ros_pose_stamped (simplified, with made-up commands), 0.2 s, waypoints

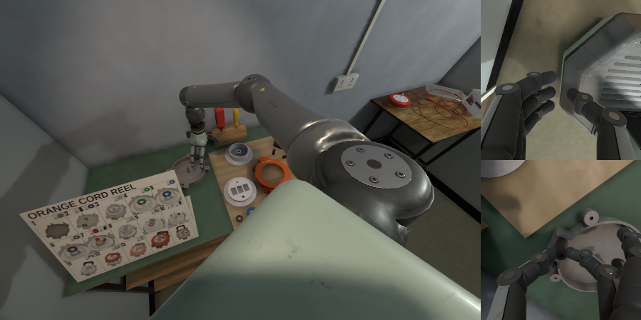R 638 -327 867, -2 8 -100, -57 82 8, 9, tips 0 -14 145, 23 78 145, 0 13 146, -23 78 145. L 121 284 435, 1 -1 -100, 1 -100 1, 13, tips 0 17 145, 23 -15 147, 0 -15 147, -23 -15 147. Base. Head -46 52. Camera 107 -54 1538, 43 -44 -79, -72 -70 0
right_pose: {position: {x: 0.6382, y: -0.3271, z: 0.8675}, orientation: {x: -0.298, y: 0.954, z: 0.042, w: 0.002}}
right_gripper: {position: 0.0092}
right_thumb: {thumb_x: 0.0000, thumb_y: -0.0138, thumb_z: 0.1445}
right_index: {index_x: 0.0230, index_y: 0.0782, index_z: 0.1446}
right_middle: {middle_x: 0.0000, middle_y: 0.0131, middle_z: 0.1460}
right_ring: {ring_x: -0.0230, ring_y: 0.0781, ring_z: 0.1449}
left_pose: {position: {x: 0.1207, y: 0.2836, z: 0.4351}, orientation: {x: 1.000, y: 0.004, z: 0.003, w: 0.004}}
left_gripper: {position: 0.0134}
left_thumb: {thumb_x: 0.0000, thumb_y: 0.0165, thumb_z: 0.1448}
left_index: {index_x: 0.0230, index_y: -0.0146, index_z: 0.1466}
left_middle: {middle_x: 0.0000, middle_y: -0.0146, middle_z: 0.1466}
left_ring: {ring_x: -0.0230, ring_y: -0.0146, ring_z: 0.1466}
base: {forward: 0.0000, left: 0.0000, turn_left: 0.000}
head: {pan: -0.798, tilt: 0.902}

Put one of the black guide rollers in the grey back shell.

right_pose: {position: {x: 0.6382, y: -0.3273, z: 0.8624}, orientation: {x: -0.298, y: 0.954, z: 0.042, w: 0.002}}
right_gripper: {position: 0.0000}
right_thumb: {thumb_x: 0.0000, thumb_y: -0.0062, thumb_z: 0.1417}
right_index: {index_x: 0.0230, index_y: 0.0779, index_z: 0.1448}
right_middle: {middle_x: 0.0000, middle_y: 0.0013, middle_z: 0.1416}
right_ring: {ring_x: -0.0230, ring_y: 0.0787, ring_z: 0.1451}
left_pose: {position: {x: 0.1208, y: 0.2834, z: 0.4352}, orientation: {x: 1.000, y: 0.004, z: 0.003, w: 0.004}}
left_gripper: {position: 0.0140}
left_thumb: {thumb_x: 0.0000, thumb_y: 0.0169, thumb_z: 0.1449}
left_index: {index_x: 0.0230, index_y: -0.0154, index_z: 0.1466}
left_middle: {middle_x: 0.0000, middle_y: -0.0154, middle_z: 0.1466}
left_ring: {ring_x: -0.0230, ring_y: -0.0154, ring_z: 0.1466}
base: {forward: 0.0002, left: -0.0001, turn_left: 0.000}
